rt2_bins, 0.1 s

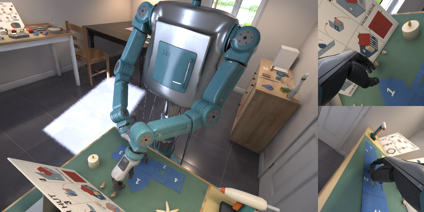R 362 35 -1, 9 16 -98, 14 97 17, 0, tips 33 78 94, 28 110 121, 5 40 64. L 506 114 68, -19 12 -97, -97 11 20, 25, tips 15 -27 124, 24 -67 125, 6 -67 125. Base. Camera 749 344 687, -69 -41 -59, -59 79 14

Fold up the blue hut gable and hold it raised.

0 128 128 128 128 128 128 255 128 128 128 128 128 128 128 128 128 129 128 126 118 136 136 188 128 128 128 128 128 128 128 128 128 128 128 128
